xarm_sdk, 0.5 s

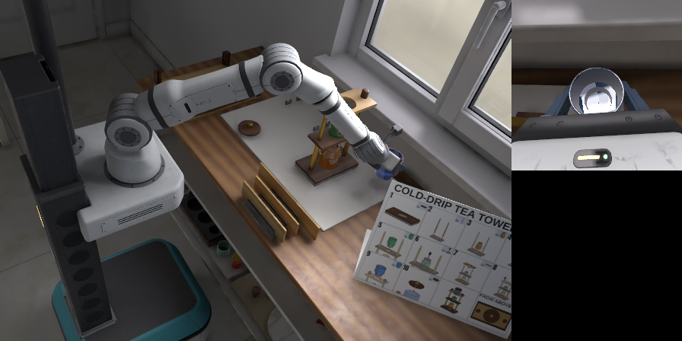R 798 -284 872, 76 9 -64, 13 -99 2, 78. Base. Camera -242 -906 1884, 44 54 -71, 84 -53 11
arm.set_servo_cartesian([797.8, -284.2, 872.5, 178.6, -50.3, 8.8])
arm.set_gripper_position(606)
base.move(0.0, 0.0, 0.0)

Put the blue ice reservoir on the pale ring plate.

arm.set_servo_cartesian([785.6, -290.5, 998.5, 175.6, -52.6, -4.0])
arm.set_gripper_position(533)
base.move(0.1, 0.0, 0.0)
